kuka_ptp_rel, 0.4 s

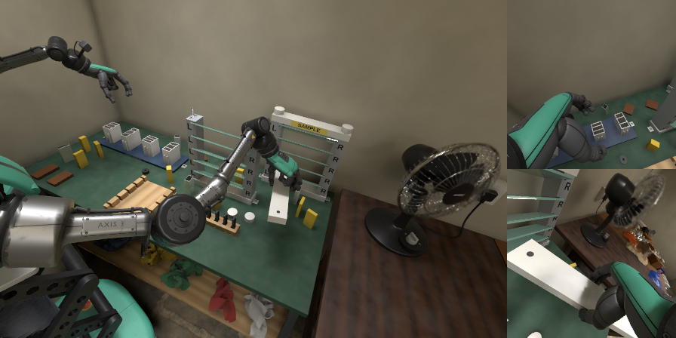R joints 72 32 -45 61 19 -95 70, 664 -385 208, -1 -2 -100, 48 -88 1, 46, tips 15 16 124, 23 76 125, 6 77 125, -10 42 57, -21 41 52. L joints 48 79 -26 117 73 -66 63, 518 300 319, 15 -42 -89, -94 -34 0, 65, tips 15 -6 124, 24 -86 125, 6 -87 125, -10 -41 66, -22 -39 59. Torso joints 253. Base. Camera 121 -642 721, 65 45 -62, 63 -77 10

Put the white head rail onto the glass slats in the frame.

R: PTP_REL {A1 10.26, A2 -2.33, A3 1.82, A4 -4.55, A5 4.21, A6 1.76, A7 -18.72}
R: GRIP(31.0)
R: SET_ring({ring_x -0.5, ring_y 2.3, ring_z -1.0})
L: PTP_REL {A1 -0.04, A2 0.12, A3 0.05, A4 0.10, A5 0.06, A6 0.05, A7 0.05}
L: GRIP(65.7)
